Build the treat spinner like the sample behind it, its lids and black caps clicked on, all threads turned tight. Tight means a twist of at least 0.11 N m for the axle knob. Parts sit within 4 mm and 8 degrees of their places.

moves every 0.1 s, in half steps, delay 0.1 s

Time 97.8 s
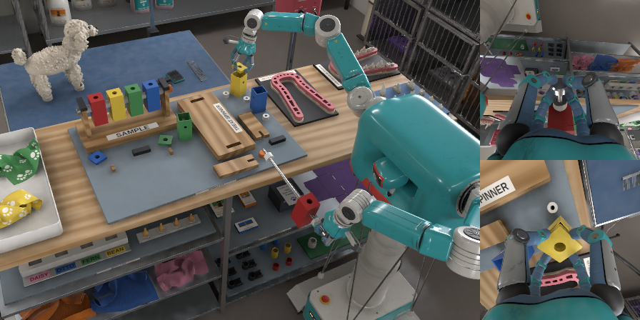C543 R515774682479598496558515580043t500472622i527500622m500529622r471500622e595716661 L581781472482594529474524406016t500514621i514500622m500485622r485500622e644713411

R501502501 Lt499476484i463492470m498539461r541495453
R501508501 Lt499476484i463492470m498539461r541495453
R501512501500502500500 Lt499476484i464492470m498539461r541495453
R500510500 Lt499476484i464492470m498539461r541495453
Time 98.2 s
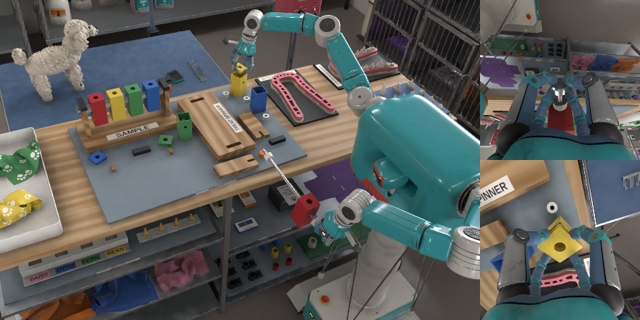C543 R515776683479598497558515580043t500472622i527500622m500529622r471500622e595717661 L581781472482594529474524406016t500514621i514500622m500485622r485500622e644713411

R500510500 Lt499476484i463492470m498539461r541495453
R503510500 Lt499476484i463492470m498539461r541495453
R504506502 Lt499476484i464492470m498539461r541495453
R507500502 Lt499476484i464492470m498539461r541495453
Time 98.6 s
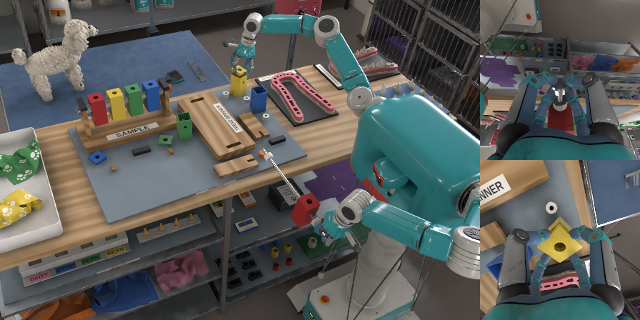C543 R515778682479598497559515580043t500472622i527500622m500529622r471500622e594717661 L581781472482594529474524406016t500514621i514500622m500485622r485500622e644713411

R510498502 Lt499476484i464492470m498539461r541495453
R511498501501500499500 Lt499476484i464492470m498539461r541495453
R506500500502500487500 Lt499476484i464492470m498539461r541495453
R497502500502500479500 Lt499476484i464492470m498539461r541495453
